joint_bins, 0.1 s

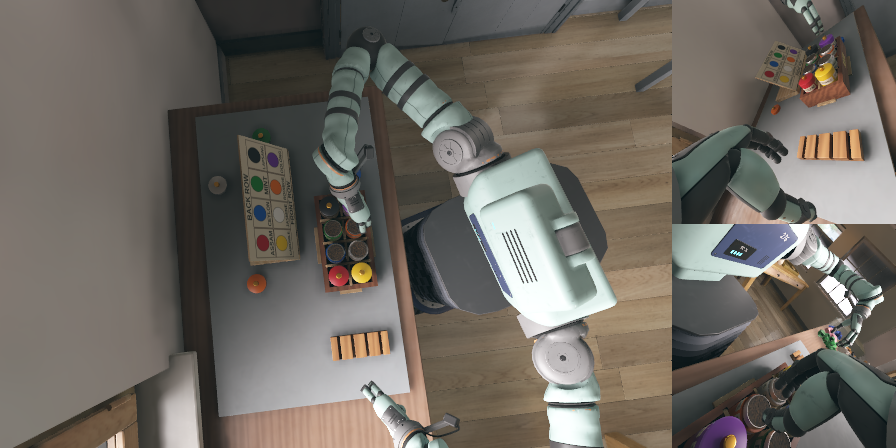R joints 47 86 -14 133 145 -82 -11, 363 -194 155, 0 4 -100, -4 100 4, 24, tips 13 21 104, 18 58 105, 3 58 105. L joints 86 92 -58 124 125 -63 9, 469 201 165, 0 0 -100, -50 87 0, 59, tips 13 -3 105, 18 -75 105, 3 -75 105. Torso joints 140. Base. Camera 469 -70 1105, -5 -13 -99, -93 38 0

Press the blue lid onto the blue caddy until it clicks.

87 136 158 123 140 120 100 77 128 128 128 128 128 128 128 128 128 127 127 127 128 127 129 128 188 128 128 128 128 128 128 128 128 128 129 128 128 128
